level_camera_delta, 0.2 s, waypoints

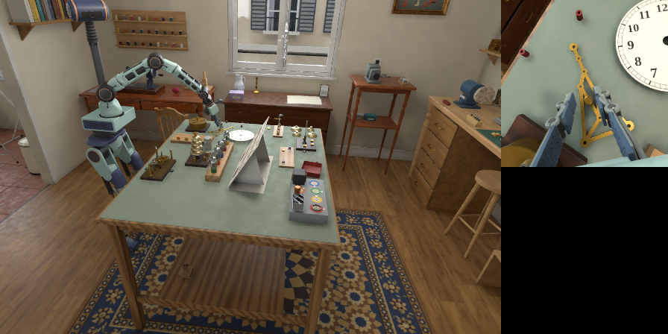R -210 842 2071, 32 91 24, 60 0 -80, 34. Base. Camera 890, 1 50 87, 100 -2 0

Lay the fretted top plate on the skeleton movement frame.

R500499498501501500500 B500500500
